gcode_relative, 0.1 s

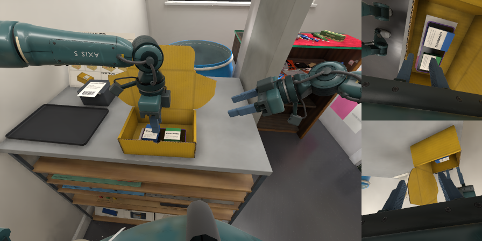R 507 -115 1006, 21 79 -58, -96 27 1, 64. L 446 114 964, 0 0 -100, 100 4 0, 32. Base. Head 6 43. Camera 112 8 1300, 73 7 -68, 10 -100 0

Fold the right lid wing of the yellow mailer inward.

T2 G91 G1 X-13.4 Y14.4 Z1.9
